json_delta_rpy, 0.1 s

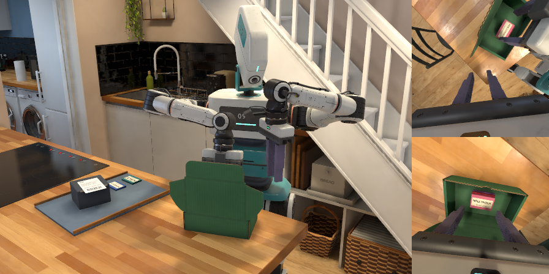R 489 9 1021, 26 1 -97, -6 100 -1, 87. L 508 189 1139, 0 0 -100, -78 -63 0, 36. Base. Camera 1602 373 1608, -90 -33 -30, -34 94 -2

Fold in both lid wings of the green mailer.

{"right": {"position": {"x": -2.2, "y": -11.2, "z": 18.5}, "rotation": {"roll": -0.9, "pitch": 0.9, "yaw": 6.0}, "grip": 0.57}, "left": {"position": {"x": 8.1, "y": -7.2, "z": 0.9}, "rotation": {"roll": 0.0, "pitch": 0.1, "yaw": -6.4}}}
